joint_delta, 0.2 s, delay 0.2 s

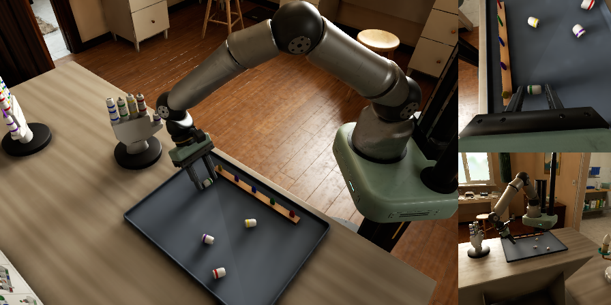R joints -12 49 -21 90 39 74 23, 540 71 21, -34 40 -85, 76 64 0, 42. Torso joints 528. Base. Camera 531 684 743, -6 -70 -71, -100 8 1

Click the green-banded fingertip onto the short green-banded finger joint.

R500500500500500499500460 B500500500
